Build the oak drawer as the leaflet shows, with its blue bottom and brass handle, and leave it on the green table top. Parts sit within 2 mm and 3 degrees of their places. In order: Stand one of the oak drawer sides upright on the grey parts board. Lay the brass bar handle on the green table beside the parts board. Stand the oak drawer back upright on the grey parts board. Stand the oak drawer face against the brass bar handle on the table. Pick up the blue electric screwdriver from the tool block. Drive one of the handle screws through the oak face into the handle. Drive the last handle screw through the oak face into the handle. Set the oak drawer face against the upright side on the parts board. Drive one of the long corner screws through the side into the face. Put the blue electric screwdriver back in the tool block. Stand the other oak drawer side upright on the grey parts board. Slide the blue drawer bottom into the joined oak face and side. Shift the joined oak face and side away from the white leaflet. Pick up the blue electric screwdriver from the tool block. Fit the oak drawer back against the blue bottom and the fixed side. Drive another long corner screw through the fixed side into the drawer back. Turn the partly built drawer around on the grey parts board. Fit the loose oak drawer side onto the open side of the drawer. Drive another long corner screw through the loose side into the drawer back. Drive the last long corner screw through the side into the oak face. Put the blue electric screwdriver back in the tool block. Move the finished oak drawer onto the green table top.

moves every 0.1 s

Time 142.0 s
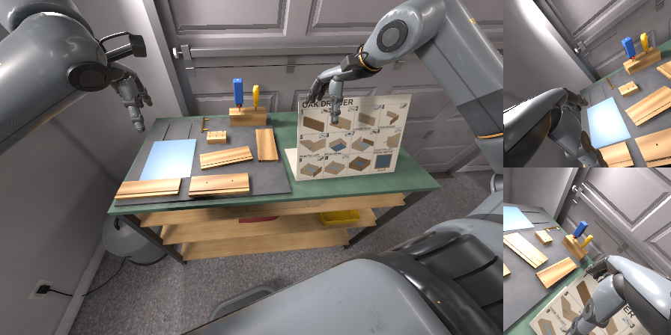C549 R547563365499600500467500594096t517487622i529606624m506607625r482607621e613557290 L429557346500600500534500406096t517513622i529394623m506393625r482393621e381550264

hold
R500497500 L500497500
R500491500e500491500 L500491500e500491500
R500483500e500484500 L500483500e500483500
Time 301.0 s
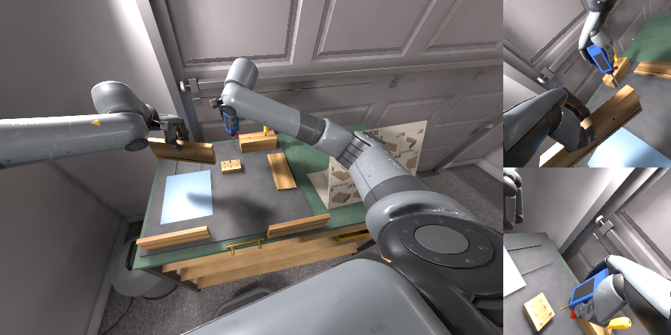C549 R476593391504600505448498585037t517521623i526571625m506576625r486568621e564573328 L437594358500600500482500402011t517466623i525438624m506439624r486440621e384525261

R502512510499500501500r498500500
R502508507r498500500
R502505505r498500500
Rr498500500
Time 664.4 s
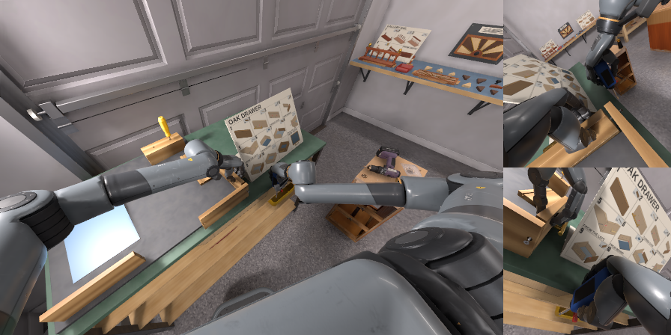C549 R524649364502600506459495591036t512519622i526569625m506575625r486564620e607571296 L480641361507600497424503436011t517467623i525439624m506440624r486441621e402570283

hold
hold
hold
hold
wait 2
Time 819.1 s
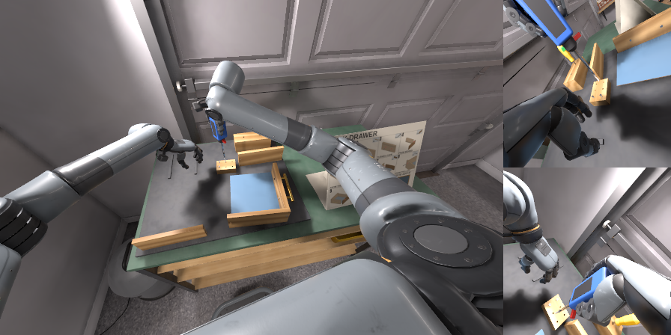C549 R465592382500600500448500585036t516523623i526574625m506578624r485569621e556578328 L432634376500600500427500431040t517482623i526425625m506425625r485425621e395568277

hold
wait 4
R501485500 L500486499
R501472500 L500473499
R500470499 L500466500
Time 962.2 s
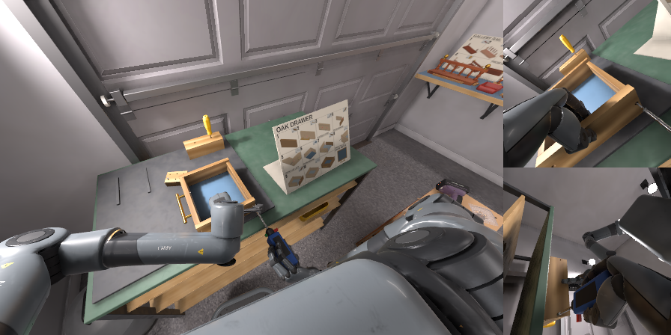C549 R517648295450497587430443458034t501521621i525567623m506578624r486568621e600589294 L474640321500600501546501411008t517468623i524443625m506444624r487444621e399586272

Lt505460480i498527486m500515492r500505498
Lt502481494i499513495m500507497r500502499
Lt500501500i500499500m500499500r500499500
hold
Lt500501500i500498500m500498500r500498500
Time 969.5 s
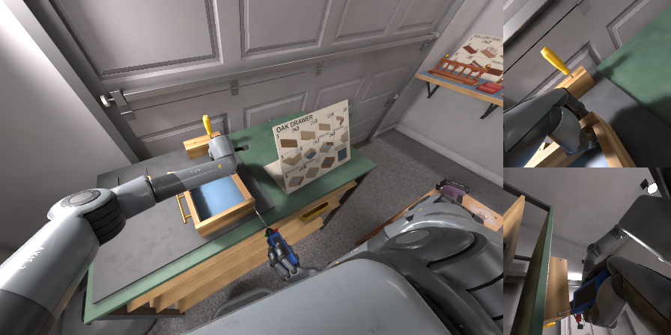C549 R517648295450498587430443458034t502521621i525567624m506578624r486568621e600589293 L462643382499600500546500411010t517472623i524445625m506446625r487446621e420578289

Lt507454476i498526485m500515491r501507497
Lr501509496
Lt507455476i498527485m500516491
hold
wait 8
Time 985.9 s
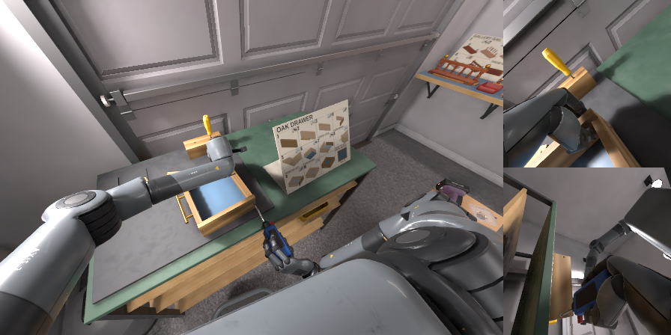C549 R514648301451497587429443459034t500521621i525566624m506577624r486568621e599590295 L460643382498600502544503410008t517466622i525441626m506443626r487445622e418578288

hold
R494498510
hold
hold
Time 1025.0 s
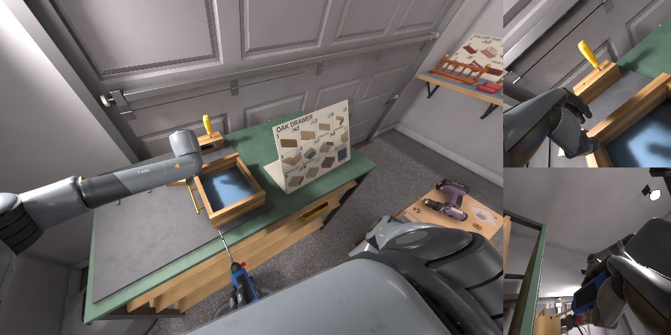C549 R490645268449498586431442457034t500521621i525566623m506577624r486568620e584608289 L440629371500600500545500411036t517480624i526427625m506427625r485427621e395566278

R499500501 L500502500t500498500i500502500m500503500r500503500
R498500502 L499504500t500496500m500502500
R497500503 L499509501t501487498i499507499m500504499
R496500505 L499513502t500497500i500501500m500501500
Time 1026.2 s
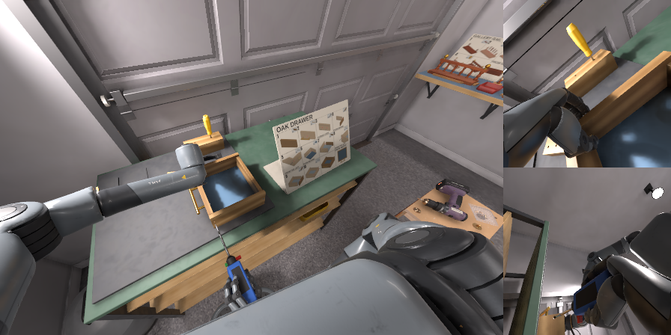C549 R486646273449498586431442457034t499521620i525565623m506577624r486568620e583608291 L439643372500600500545500411030t517476623i526430624m506430625r485430621e398573278

hold
hold
Lt500496500i500504500m500505500r500505500
hold
L500500500t500496500i500504500m500506500r500506500
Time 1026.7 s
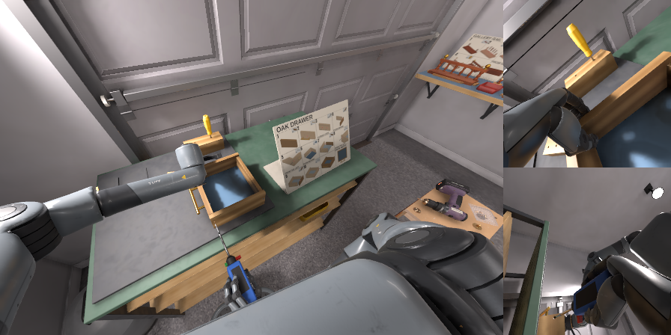C549 R486646273449498586431442457034t499521620i525565623m506577624r486568620e583608291 L439643372500600500545500411024t517474623i525433625m506434625r486433621e398573278

Lt500497500i500504500m500506500r500506500
Lt500497500i500504500m500506500r500506500
Lt500497500i500504500m500506500r501506500
Lt500499500i500505500m500506500r501506500
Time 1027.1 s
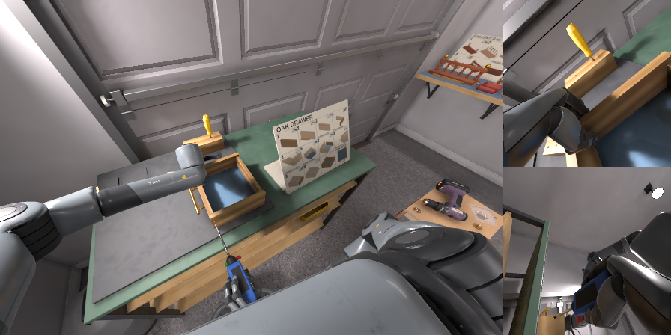C549 R486646273449498586431442457034t499521620i525565623m506577624r486568620e583608291 L439643372500600500545500411015t517471623i525438625m506441625r486441621e398573278

Lt500502500i500505500m500506500r501506500
Li500505500m500501499r501506500
Lt500501500i500505500r500501499
Li500505500
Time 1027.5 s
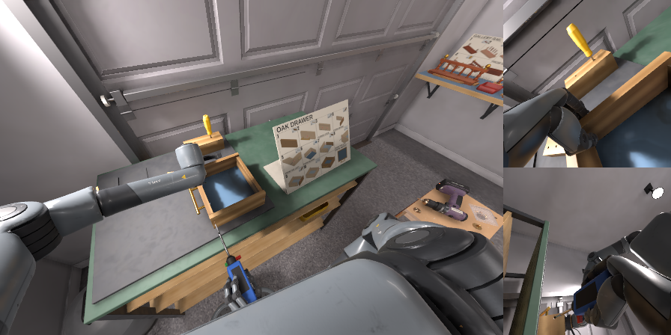C549 R486646273449498586431442457034t499521620i525565623m506577624r486568620e583608291 L439643372500600500545500411014t517473624i524443625m506443624r487444621e398573278

L501500499t501491498i500504498m500503499r500503499
Lt503473491i499514494m500508497r500504498
Lt505459480i498523488m500513494r500506497
Lt506455476i498526486m500514493r501508497
Li498527486m500515493r501507497
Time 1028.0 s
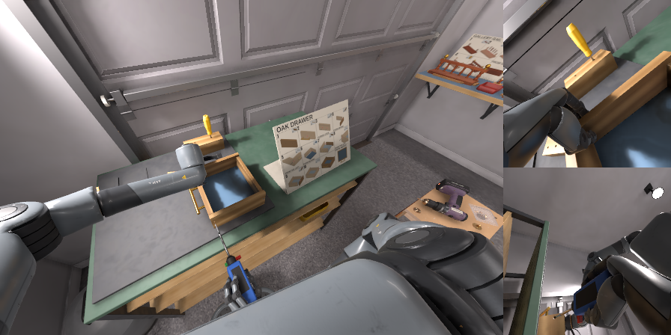C549 R486646273449498586431442457034t499521620i525565623m506577624r486568620e583608291 L439643372500600500545501411008t516469623i524444624m506444624r487445621e398573278

Lm500515492
Lr501508497
Lt507456475
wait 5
R500499500
R499499502
R498499503
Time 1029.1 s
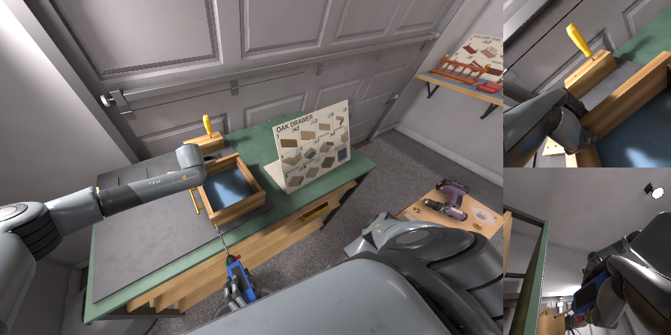C549 R486645274449498586431442457034t499521620i525565623m506577624r486568620e583608291 L439643372500600501545501411008t516469623i524445624m506445624r487445621e398573278

R498500503t516545483
R498500503
hold
R499499502
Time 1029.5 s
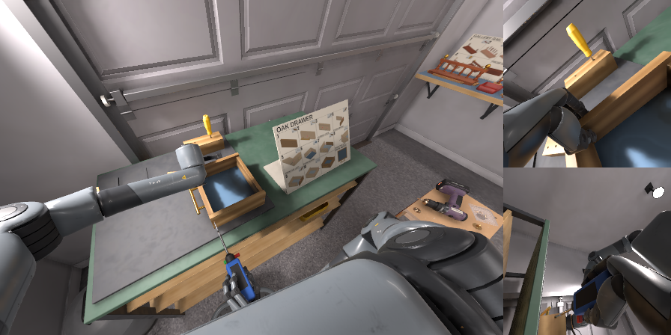C549 R485646275449498586431442457034t500521621i525566623m506577624r486568620e582608292 L439643372500600500545501411008t516469623i524445624m506445624r487445621e398573278

hold
R499499502
hold
R499499502
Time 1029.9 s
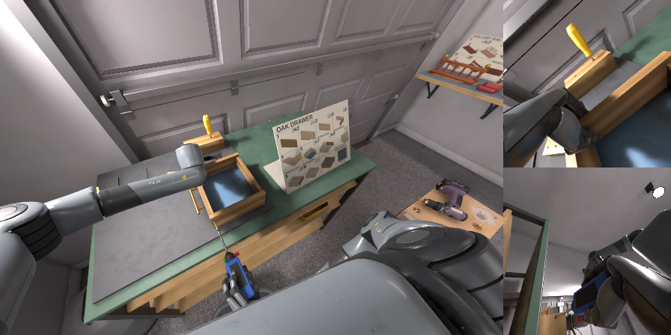C549 R485645275449498586431442457034t500521621i525566623m506577624r486568620e582608292 L439643372500600500545501411008t516469623i524445624m506445624r487445621e398573278

hold
R499499502
R499500501
R499500501 Lt508456476i498526486m500515492r501509496
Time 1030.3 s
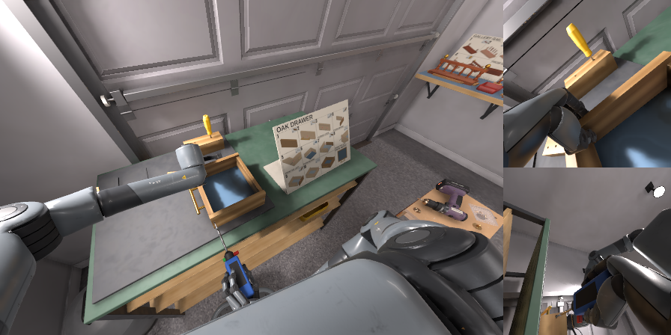C549 R484646276449498586431442457034t500521621i525566623m506577624r486568620e582608292 L439643372500600500545501411008t516469623i524445624m506445624r487445621e398573278

R499499502
R499499502
R499499502
R499500502
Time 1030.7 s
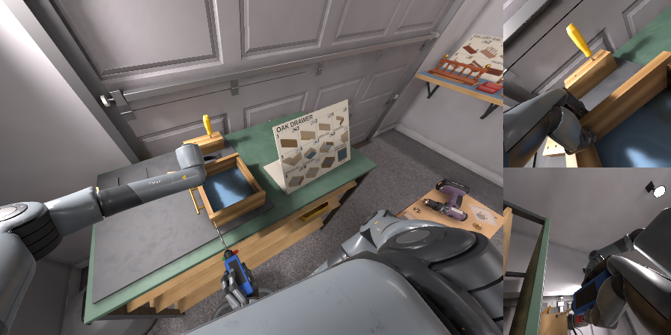C549 R484645277449498586431442457034t500521621i525566623m506577624r486568620e582608293 L439643372500600500545501411008t517469623i524445624m506445624r487446621e398573278

R499500502e497500504
R499499502 Le500496502
R498499502
R498499503
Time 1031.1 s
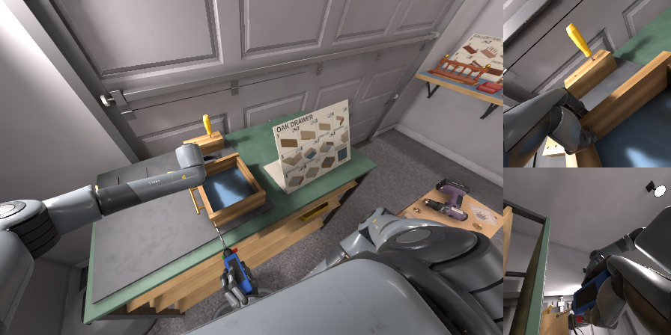C549 R483645278449498586431442457034t500521621i525566623m506577624r486568620e581607294 L439643372500600501545501411008t517469623i524445624m506445624r487446621e398572279

hold
R499499502
hold
R500499500 L500500500500500500500
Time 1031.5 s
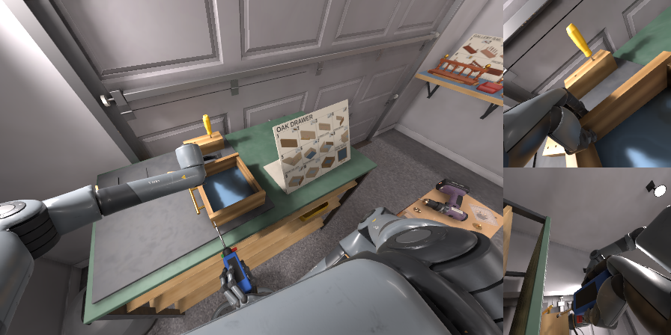C549 R483645279449498586431442457034t500521621i525566623m506577624r486568620e581607294 L439643372500600501545501411008t517469623i524445624m506445624r487446621e398572279

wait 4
Ri498478491r501494499
hold
hold
R500500500
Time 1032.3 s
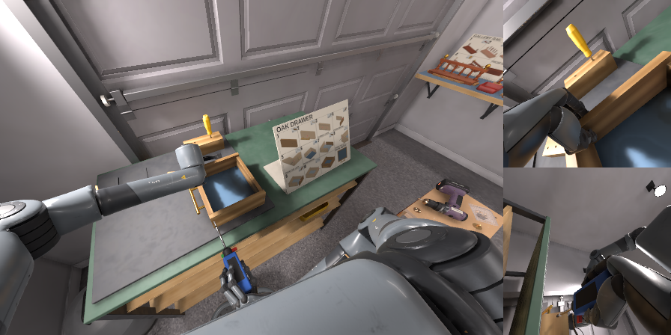C549 R483645279449498586431442457034t500521621i525566623m506577624r486568621e581607294 L439643372500600501545501410008t517469623i524445624m506445624r487446621e398572279

Rr501495499
hold
hold
hold
R499499502
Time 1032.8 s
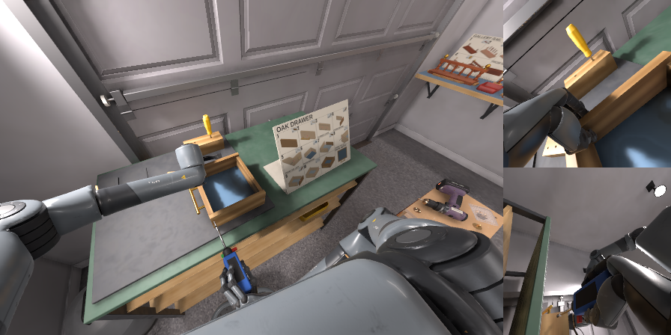C549 R483645279449498586431442457034t500521621i525566623m506577624r486568621e581607294 L439643372500600501545501410008t517469623i524445624m506445624r487446621e398572279

hold
R499500503
hold
R498499503
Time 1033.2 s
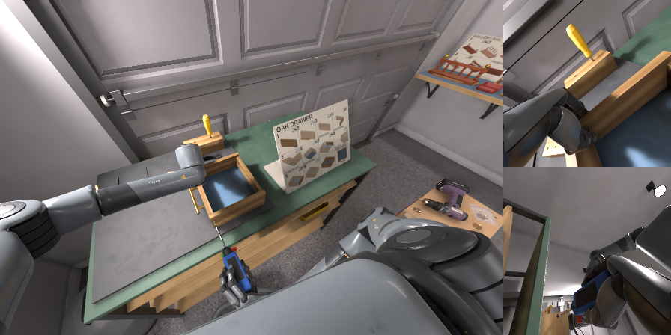C549 R482645279448498586431442457034t499521621i525566623m506577624r486568621e581607295 L439643372500600501545501410008t517469623i524445624m506445624r487446621e398572279

R498499503
hold
hold
hold
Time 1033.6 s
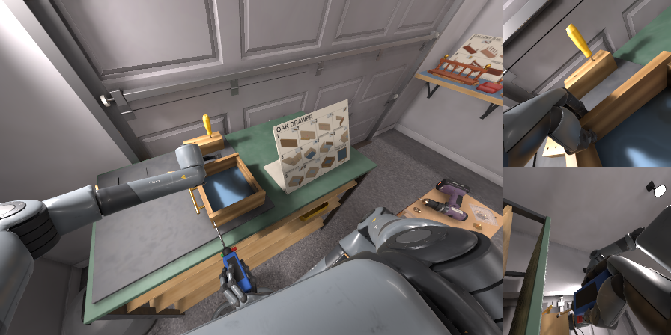C549 R482645279448498586431442457034t499521621i525565623m506577624r486568621e581607295 L439643372500600501545501410008t517469623i524445624m506445624r487446621e398572279

R498499504
hold
hold
Li498525487
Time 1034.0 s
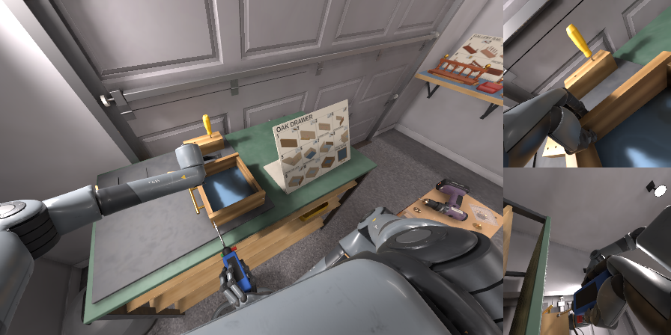C549 R482645279448498586431442457034t499521620i525565623m506577624r486568621e581607295 L439643372500600501545501410008t517469623i524445624m506445624r487446621e398572279

hold
hold
hold
hold
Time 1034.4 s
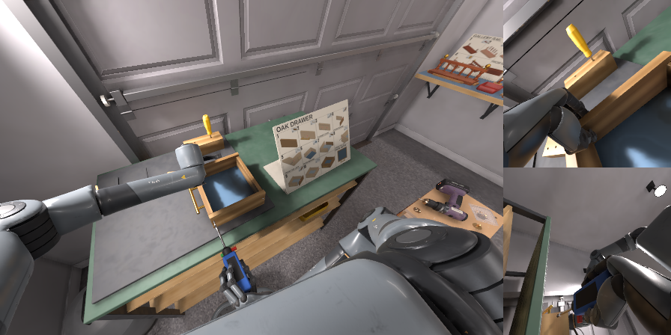C549 R482645279448498586431442457034t499521620i525565623m506577624r486568621e581607295 L439643372500600501544501410008t517469623i524445624m506445624r487446621e398572279

hold
hold
hold
R498500504499500501500
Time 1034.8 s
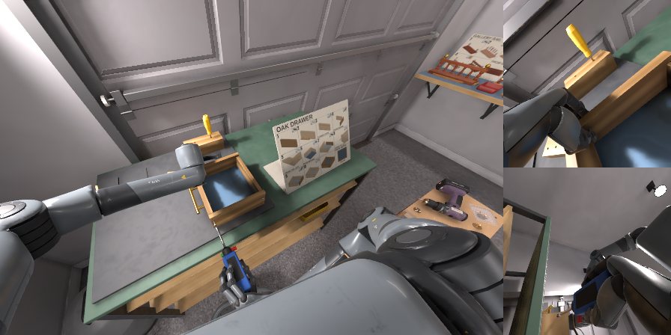C549 R482645279448498586431442457034t499521620i525565623m506577624r486568621e581607295 L439643372500600501544501410008t517469623i524445625m506445624r487446621e398572279

hold
R499499503
hold
hold
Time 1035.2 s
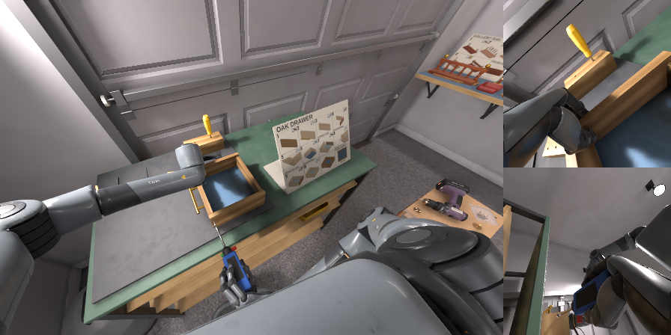C549 R482645280448498586431442457034t499521620i525565623m506577624r486568621e581607295 L439643372500600501544501410008t517469623i524445625m506445624r487446621e398572279

hold
R498499504 Lm500516491r501510495
R497499506
R496499507
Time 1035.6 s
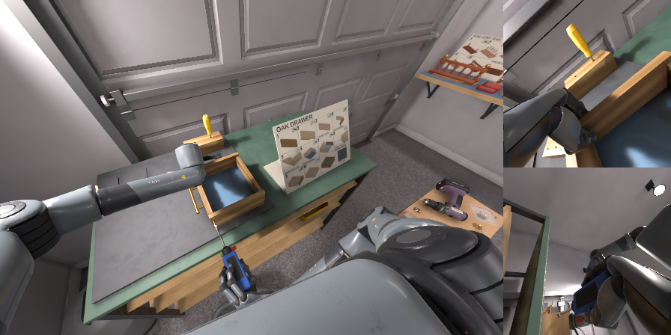C549 R482645280448498585431441457034t499521620i525565623m506577624r486568621e580607295 L439643372499600501545501410008t517469623i524444625m506445624r487445621e398572279

R496500507500501500500
R496500507
R497499508 L502500497
R497499508
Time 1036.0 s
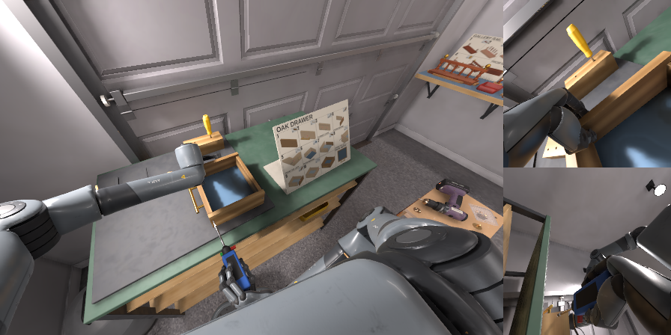C549 R482645280448498586431442457034t498521620i525565623m506577624r486568621e580607295 L439643373499600501544501410008t517468623i524444625m506444624r487445621e398572279

hold
R496499508
hold
hold
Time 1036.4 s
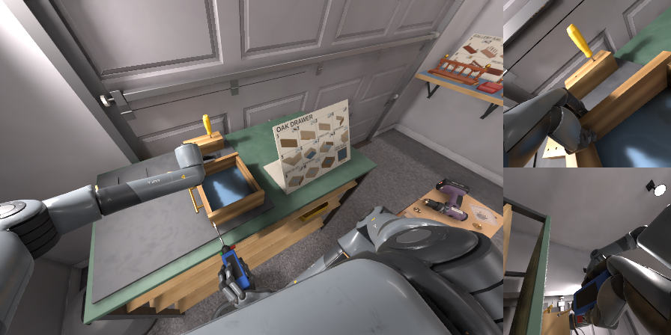C549 R481645281448498585431442457033t498521620i525565623m506577624r486568621e580607295 L439643373499600501544501410008t517468623i524444625m506444624r487445621e398572279

hold
R497499508
R496499509
R496499510t518545483r501494498
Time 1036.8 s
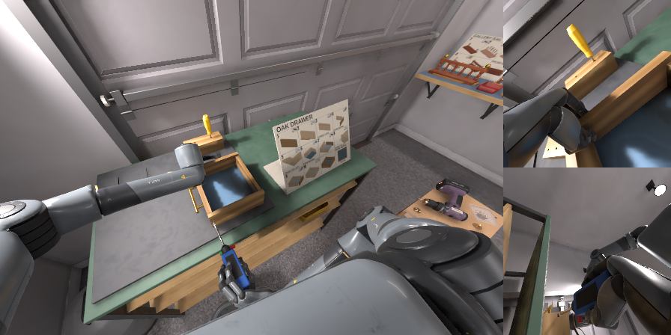C549 R481645281448498585431442457033t498521620i525565623m506577624r486568621e580607295 L438643373499600501545502410008t517468623i524444625m506444625r487444621e398572279

Rt522547482i498479492r500496499
R496499510r500495499
hold
R496499510 Lt507457475i498528485m500516492r501508497
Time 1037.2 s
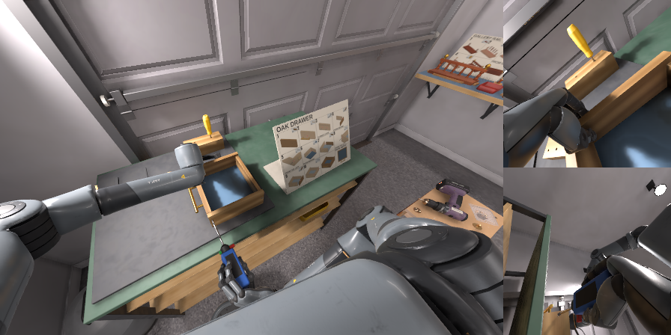C549 R481645281448498585431442457034t501521621i525566623m506577624r486568621e580607295 L438642373499600501544502410008t517468623i524443625m506443625r487444621e398572279

R495499510
hold
R496499509
hold
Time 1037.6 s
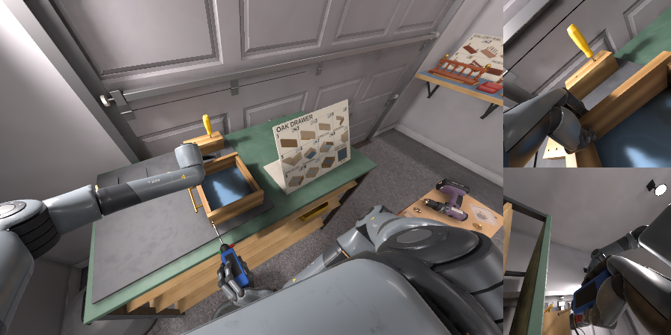C549 R480645282448498585431442457034t501521621i525566624m506577624r486567621e580607296 L438642373499600501545502411008t517467623i524443625m506443625r487443622e398572279

hold
hold
R496499509
R496499510
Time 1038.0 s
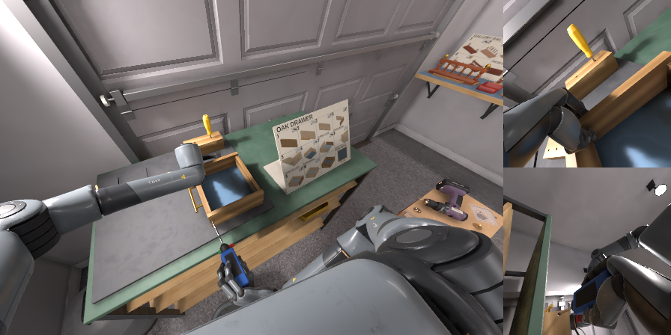C549 R480645282448498585431442457034t501521621i525566623m506577624r486568621e580607296 L438642373499600501545502411008t517467623i524443625m506443625r487443622e398572279

R496499510
R496499510
R495499511
hold
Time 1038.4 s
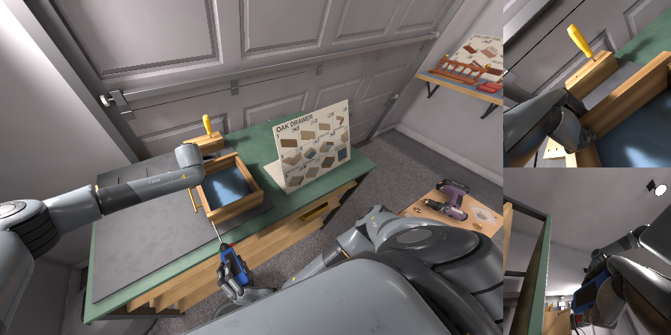C549 R480645283448498585431442457034t501521621i525566623m506577624r486568621e580607296 L438642373499600501545502411008t517467622i524442625m506442625r487443622e398572279

hold
hold
hold
R496499510
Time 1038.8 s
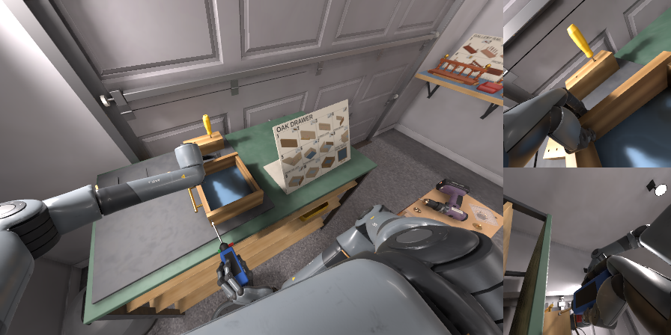C549 R480645283448498585431442457034t501521621i525566623m506577624r486568621e580607296 L438642373499600501545502411008t517467622i524442625m506442625r487443622e398572279

hold
R496499511
hold
hold
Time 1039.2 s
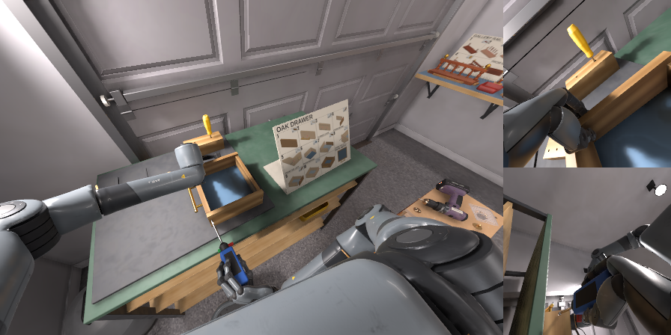C549 R480646283448498585431442456034t501521621i525566623m506577624r486568621e580607296 L438642373499600502545502411008t517467622i524442625m506442625r487442622e398572279

R495498511
hold
hold
hold
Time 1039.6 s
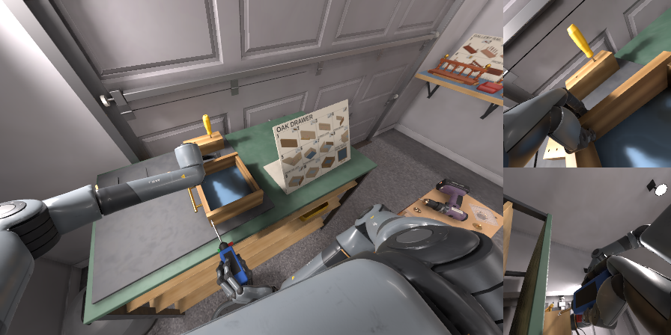C549 R480645283448498585431442456034t501521621i525566623m506577624r486568621e580607296 L438642373499600502545502411008t517467622i524442625m506442625r486442622e398572279

R496499510
hold
hold
hold
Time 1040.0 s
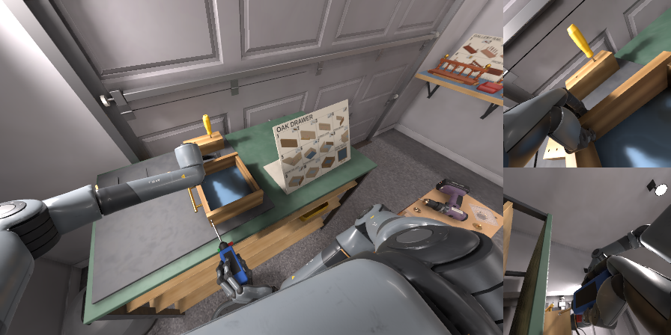C549 R479645283448498585431442456034t501521621i525566623m506577624r486568621e579607296 L438642373499600502545502411008t517467622i524442625m506442625r486442622e398572279

R496499510
R496499511
hold
hold
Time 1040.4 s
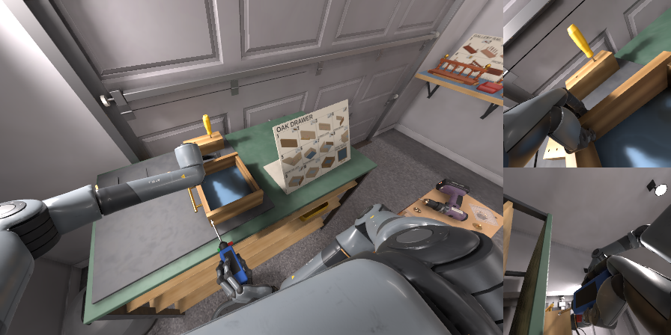C549 R479646284448498585431442456034t501521621i525566623m506577624r486568621e579607296 L438642373499600502545502411008t517467622i524442625m506442625r486442622e398572279

R495499511
hold
hold
R496498511
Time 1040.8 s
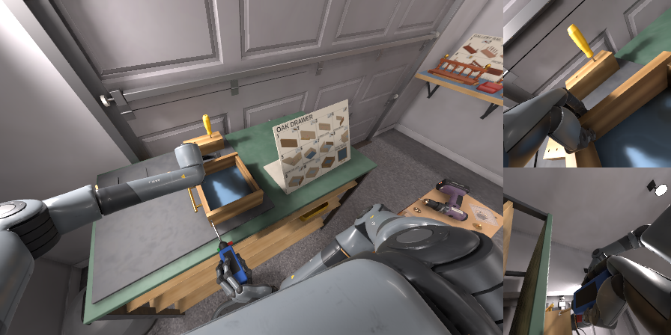C549 R479646284448498585431442456034t501521621i525566623m506577624r486568621e579607296 L438642373499600502545502411008t517466622i524442625m506442625r486442622e398572279

hold
hold
hold
hold
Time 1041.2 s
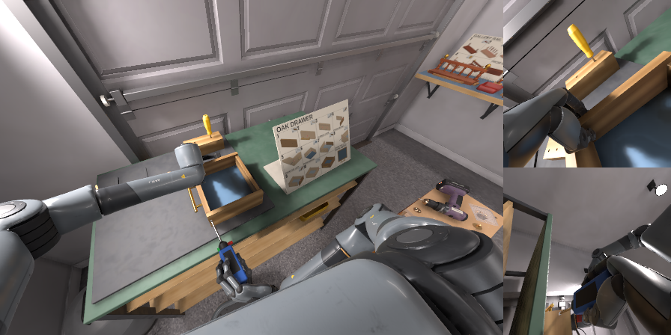C549 R479645284448498585431442456034t501521621i525566623m506577624r486568621e579607297 L438642373499600502545502411008t517466622i524442625m506442625r486442622e398572279

R496499511
hold
R495499511
hold
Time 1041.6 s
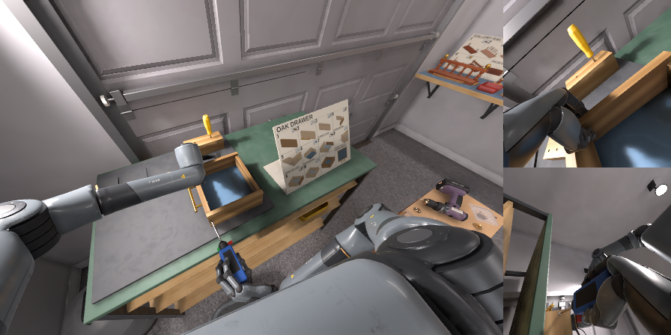C549 R479646284448498585431442456034t501521621i525566623m506577624r486568621e579607297 L438642373499600502545502411008t517466622i524442625m506442625r486442622e398572279

hold
R496498511
hold
R496499511
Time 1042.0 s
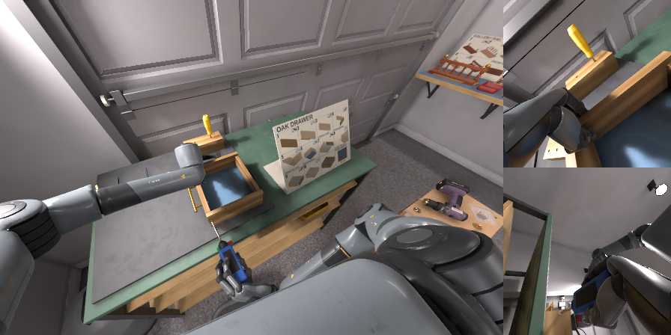C549 R479645284448498585431442456034t501521621i525566623m506577624r486568621e579607297 L438642373499600502545502411008t517466622i524442625m506442625r486442622e398572279

hold
hold
R496498511498502501500
hold
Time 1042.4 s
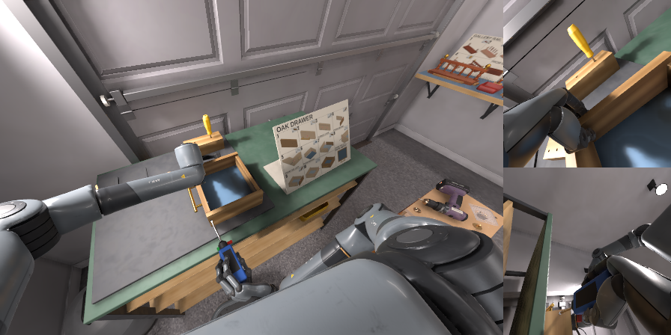C549 R479645284448498585431442456034t501521621i525566623m506577624r486568621e579607297 L438642373499600502545502411008t517466622i524442625m506442626r486442622e398572279

R496499511
hold
hold
R495499511
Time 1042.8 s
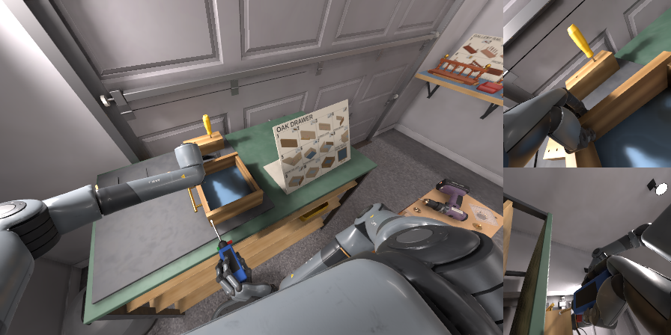C549 R479645284448498585431442456034t501521621i525566623m506577624r486568621e579607297 L438642373499600502545502411008t517466622i524442625m506442626r486442622e398572279

hold
hold
R496499511
hold
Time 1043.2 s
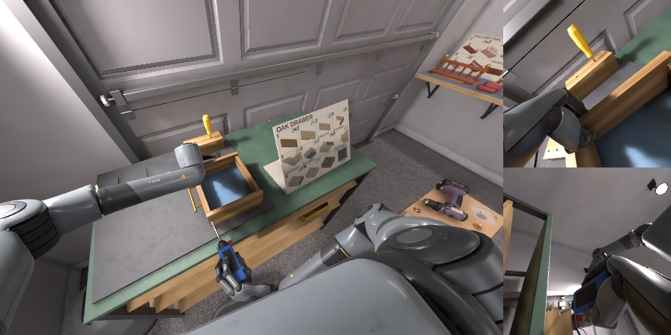C549 R479645285448498585431442457034t500521621i525566623m506577624r486568621e579607297 L438642373499600502545502411008t517466622i524442625m506442626r486442622e398572279

hold
hold
R496499511
hold
